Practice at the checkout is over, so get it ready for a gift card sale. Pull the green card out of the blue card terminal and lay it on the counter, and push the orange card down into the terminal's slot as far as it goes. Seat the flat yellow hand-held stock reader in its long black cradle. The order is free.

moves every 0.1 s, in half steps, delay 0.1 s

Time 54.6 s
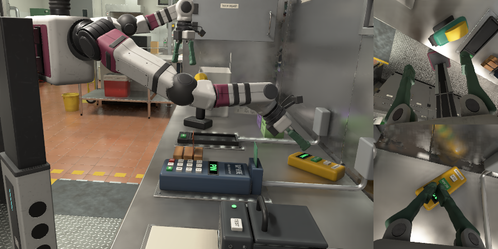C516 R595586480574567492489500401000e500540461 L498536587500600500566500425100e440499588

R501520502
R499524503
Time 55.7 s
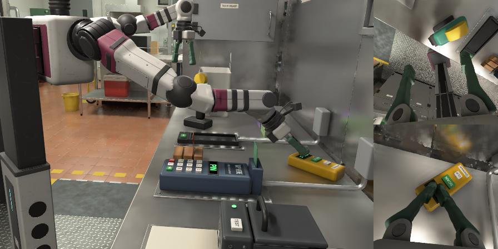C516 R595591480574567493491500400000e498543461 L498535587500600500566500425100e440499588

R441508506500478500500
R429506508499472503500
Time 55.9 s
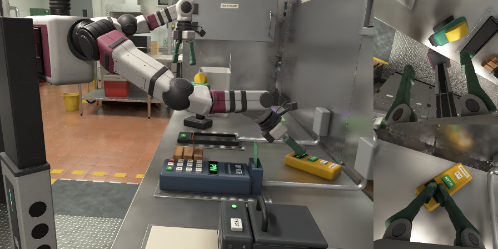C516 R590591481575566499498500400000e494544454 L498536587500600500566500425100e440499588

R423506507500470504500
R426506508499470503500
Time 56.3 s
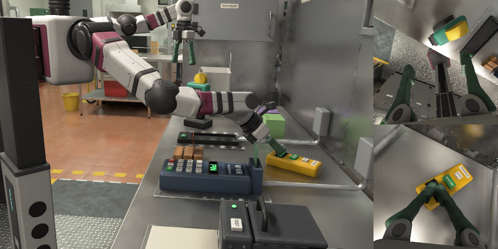C516 R574591483574566515520499402000e485540439 L498535587500600500566500425100e440499588

R433506508499474503500
R447506507499478503500
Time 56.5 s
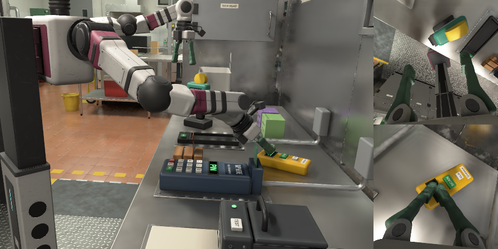C516 R566591484572566522530499405000e482537434 L498535587500600500566500425100e440499588

R470506503
R489506501499496503500
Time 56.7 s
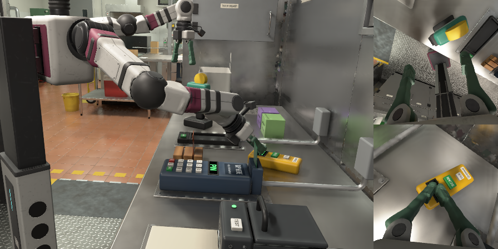C516 R561591484570566527537499407000e480535432 L498535587500600500566500425100e440499588

hold
hold
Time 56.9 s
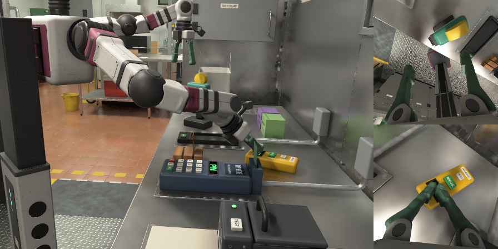C516 R561591484569566528537499407000e480535432 L498535587500600500566500425100e440499588

hold
R498496501e498494501 L500490500e500490500
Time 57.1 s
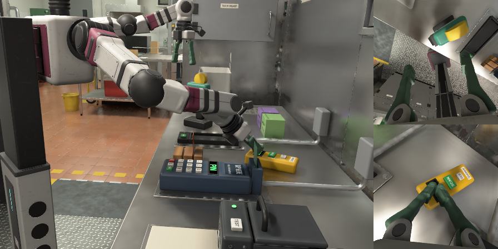C516 R561591484569567528537499407000e480535432 L498535587500600500566500425100e440499588

R498480501e498478501 L500476500e500474500
R500462500e500462500 L501460502e500458500
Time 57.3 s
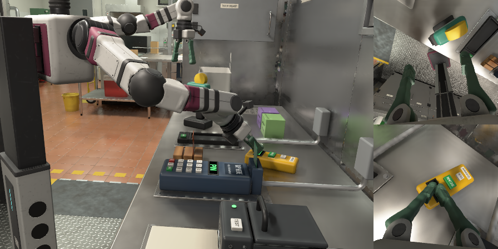C516 R561589485569567528537500407000e480533432 L498533587500600500566500425100e440496588

R498448501e501450497 L498450501e499446498
R498448501e501450497 L497448499e499448498
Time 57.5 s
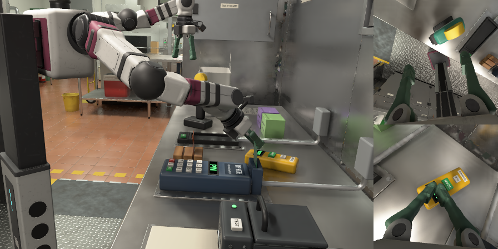C516 R561583485569567528538500407000e480527431 L498527587500600500566500425100e440490588

R500452500e502454499 L498454501e499454498
R500460500e500462500 L501460502e500460500
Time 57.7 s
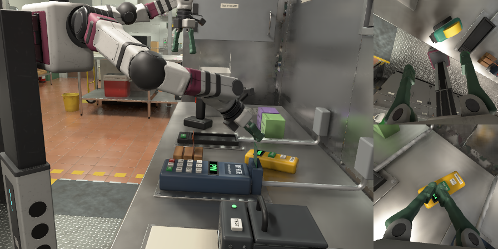C516 R561578485569567528538499407000e481522431 L498522587500600500566500425100e440485588

R500464500e498464501 L503464501e500464500
R500472500e495472503 L502472499e501474502
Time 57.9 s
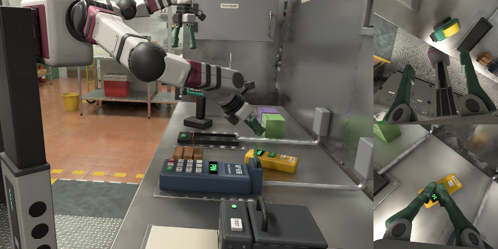C516 R561574485569567528538500407000e480518431 L498518587500600500566500425100e440481588

R500484500 L500484500
hold
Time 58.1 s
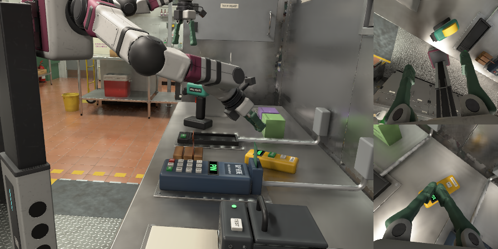C516 R561572485569567528538500407000e480516432 L498516587500600500566500425100e440479588

hold
hold
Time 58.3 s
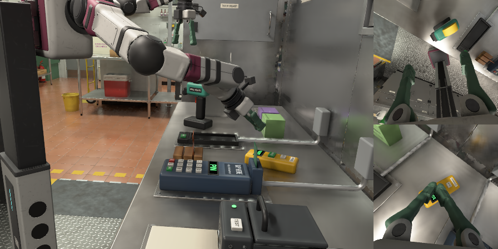C516 R561572485569567528537500407000e480516432 L498516587500600500566500425100e440479588

hold
R502508499498510508540
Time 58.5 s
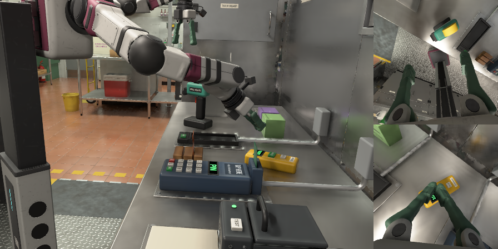C516 R561572485569567528537500407000e480516432 L498516587500600500566500425100e440479588

R504516495495524519540 L497500499
R508526493493540532540
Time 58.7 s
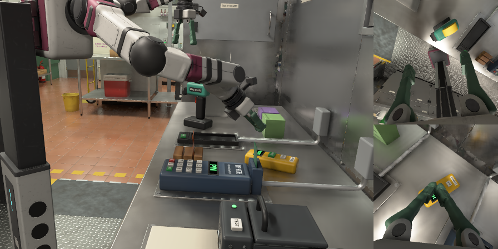C516 R561574484566572521529500404000e482518434 L498516587500600500566500425100e440479588

R511534491493552541540
R512538493497560548540
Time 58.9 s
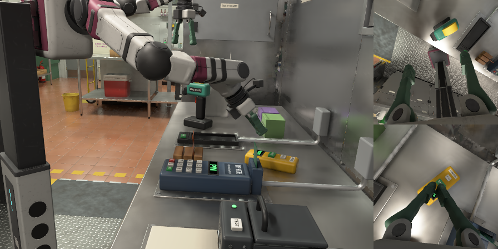C516 R562577483557582507511501401009e486522441 L498516587500600500566500425100e440480588

R509540495499562551540
R505536497504560548540
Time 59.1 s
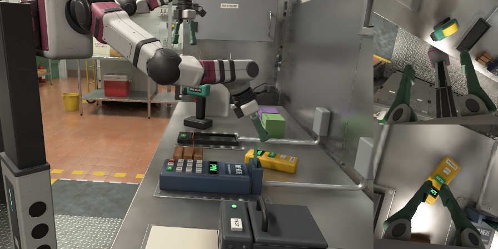C516 R564582482541591495487501401026e492525451 L498516587500600500566500425100e440480588

R503532498510554542540
R502522499511538531540
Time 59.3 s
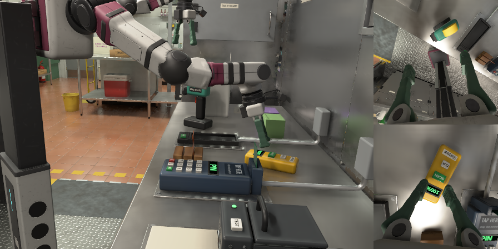C516 R564586482524597492466501406044e497525460 L498516587500600500566500425100e440480588

R500512500506524519540
R499506498502512508537
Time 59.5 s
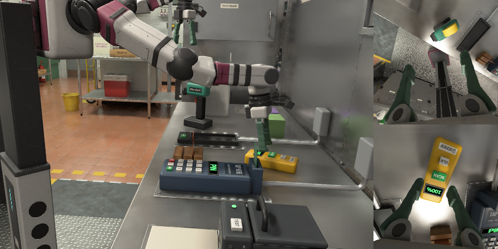C516 R564587482515599494457500410062e500523466 L498516587500600500566500425100e440480588

hold
hold
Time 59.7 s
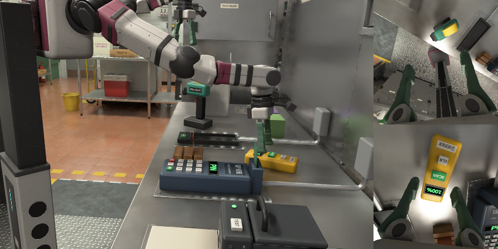C516 R564588482514599493456500410080e501523466 L498516587500600500566500425100e440480588

hold
R500518500500500500495
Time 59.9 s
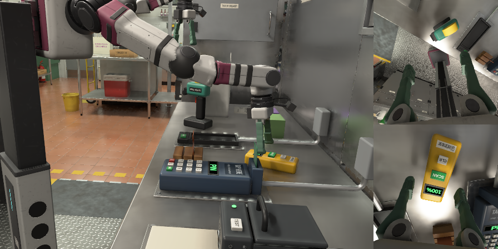C516 R564588482514599493456500410090e501523466 L498516587500600500566500425100e440480588

R501536502
R501540502
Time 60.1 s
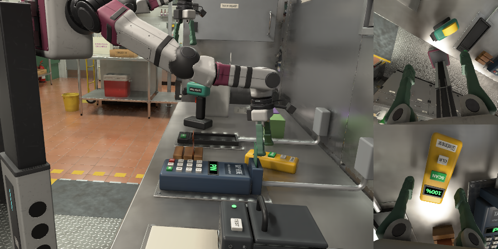C516 R564592482514599494456500410089e501524468 L498516587500600500566500425100e440480588

R500536500
R500522500
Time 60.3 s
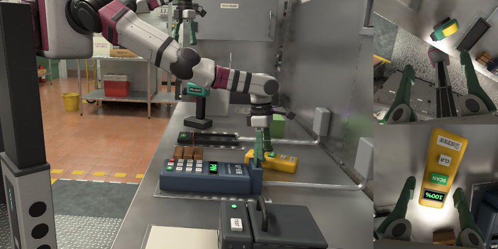C516 R564596482514599493456500410084e501524470 L498516587500600500566500425100e440480588

hold
hold
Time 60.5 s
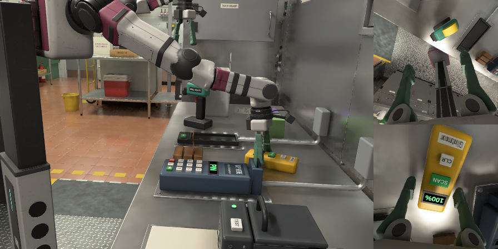C516 R564597482514599493456500410084e501524471 L498516587500600500566500425100e440480588

hold
hold
hold
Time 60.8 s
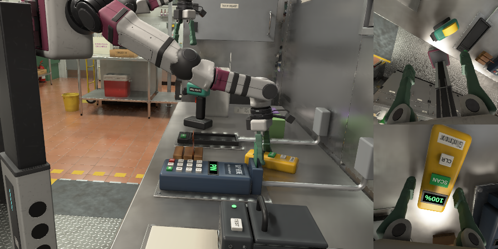C516 R564597482514599493456500410084e501524471 L498516587500600500566500425100e440480588

R500500500500502500473
hold
hold
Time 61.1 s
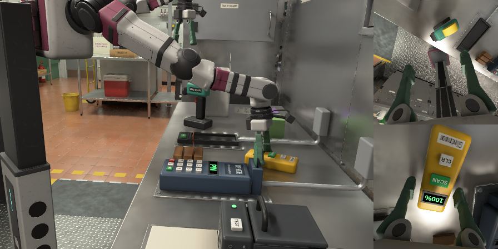C516 R564597482514599493455500411084e501524471 L498516587500600500566500425100e440480588

hold
hold
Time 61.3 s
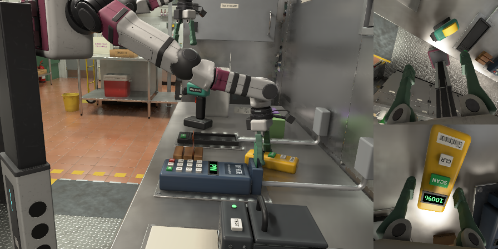C516 R564597482514599493455500411084e501524471 L498516587500600500566500425100e440480588

hold
hold
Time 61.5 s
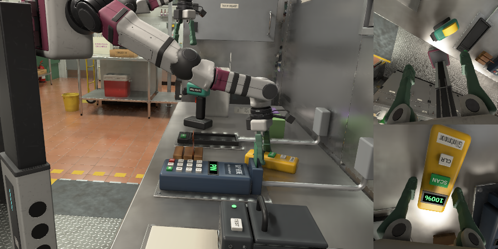C516 R564597482514599493455500411071e501524471 L498516587500600500566500425100e440480588

hold
hold
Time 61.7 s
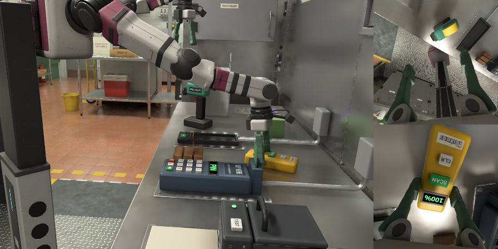C516 R564597482514599493455500411064e501524471 L498516587500600500566500425100e440480588

hold
R500500500500500500493
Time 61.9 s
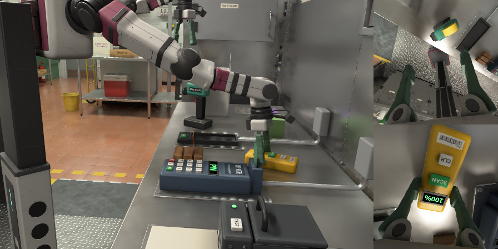C516 R564597482514599493455500411063e501524471 L498516587500600500566500425100e440480588

hold
hold
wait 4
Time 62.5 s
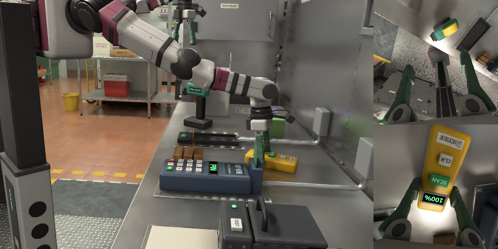C516 R564597482514599493455500411063e501524471 L498516587500600500566500425100e440480588

hold
hold
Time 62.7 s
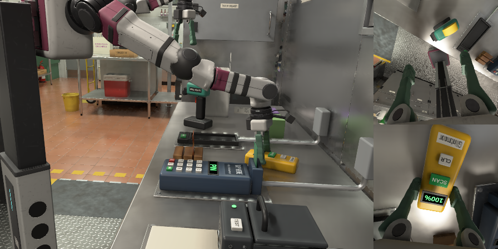C516 R564597482514599493455500411063e501524471 L498516587500600500566500425100e440480588

hold
R499476505500504500500
R494454510500514500500
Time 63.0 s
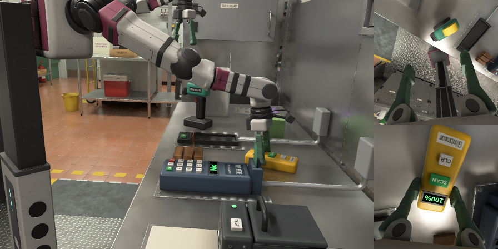C516 R564595482514599493454500411063e501524470 L498516587500600500566500425100e440480588

R488450519500532500500
R478456531500550500500
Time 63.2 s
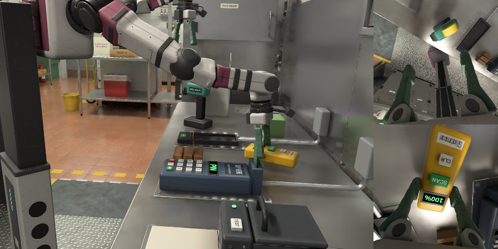C516 R563590484513599492444500417063e501524468 L498516587500600500566500425100e440479588

R472466539500564500500
R470478545500572500500
